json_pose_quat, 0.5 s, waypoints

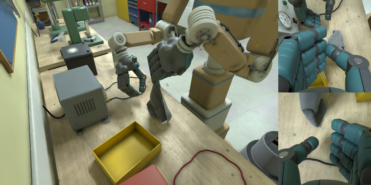R 524 -57 987, -5 57 -82, 100 9 0, 25, tips 0 -27 181, 43 24 184, 14 24 184, -14 24 184, -43 24 184. L 493 93 1148, 14 -53 -83, -93 22 -30, 0, tips 0 13 181, 43 -6 184, 14 -6 184, -14 -6 184, -43 -6 184. Camera 823 552 1514, -36 -69 -63, -87 50 -6
{"right": {"position": [0.524, -0.057, 0.987], "rotation": [0.221, -0.643, -0.704, -0.203], "gripper": 0.025, "thumb": [0.000, -0.027, 0.181], "index": [0.043, 0.024, 0.184], "middle": [0.014, 0.024, 0.184], "ring": [-0.014, 0.024, 0.184], "little": [-0.043, 0.024, 0.184]}, "left": {"position": [0.493, 0.093, 1.148], "rotation": [0.103, 0.564, -0.774, 0.269], "gripper": 0.000, "thumb": [0.000, 0.013, 0.181], "index": [0.043, -0.006, 0.184], "middle": [0.014, -0.006, 0.184], "ring": [-0.014, -0.006, 0.184], "little": [-0.043, -0.006, 0.184]}}

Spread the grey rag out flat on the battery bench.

{"right": {"thumb": [0.000, -0.027, 0.180]}, "left": {"position": [0.495, 0.103, 1.225], "rotation": [0.057, 0.401, -0.855, 0.324], "thumb": [0.000, 0.003, 0.177], "index": [0.043, -0.001, 0.182], "middle": [0.014, -0.001, 0.182], "ring": [-0.014, -0.001, 0.182], "little": [-0.043, -0.001, 0.182]}}
